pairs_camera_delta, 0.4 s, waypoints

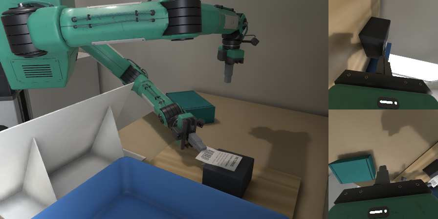R 246 -116 1051, -1 92 38, 32 37 -87, 0. L 113 117 817, 43 47 -77, 6 -87 -50, 0. Base. Camera 511, 0 -93 -38

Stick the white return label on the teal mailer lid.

R: position x=+0 y=-1 z=+0 rotation rx=-0.1 ry=+0.0 rz=+0.0 | L: position x=-20 y=-50 z=+9 rotation rx=+0.2 ry=-0.2 rz=-0.2 grip=-1 | base forward=+0 left=+0 turn_left=+0.0
